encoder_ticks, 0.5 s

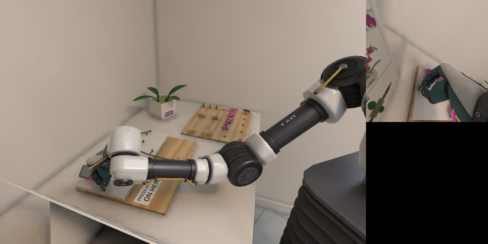R joints 47 9 61 -27 -78 47, 638 -409 870, 1 -11 -99, 60 -80 10, 5, tips 16 36 123, 24 56 125, 7 56 125, -10 43 56, -22 42 51. Torso joints 306. Base. Camera 584 127 1333, -32 -83 -46, -93 36 2
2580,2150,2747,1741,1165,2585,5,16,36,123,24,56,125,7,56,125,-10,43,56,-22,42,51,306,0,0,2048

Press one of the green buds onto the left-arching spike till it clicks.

2577,2149,2728,1739,1184,2595,0,18,57,115,22,45,121,6,45,119,-10,43,56,-21,41,51,305,0,0,2048
